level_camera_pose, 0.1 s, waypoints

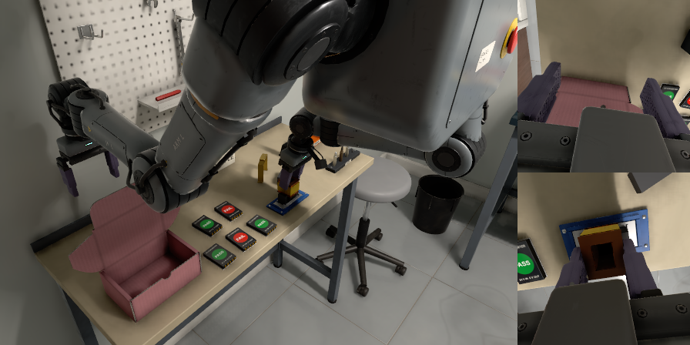R 91 654 946, -15 98 14, 66 0 75, 43. L -388 524 759, 0 100 0, 66 0 75, 94. Base. Camera 732, 0 55 83, 100 0 0
R523663486485598514566500575043 L403631440500600500566500575094 B500500500

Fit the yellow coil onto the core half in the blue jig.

R523667486485598513567500575033 B500501500
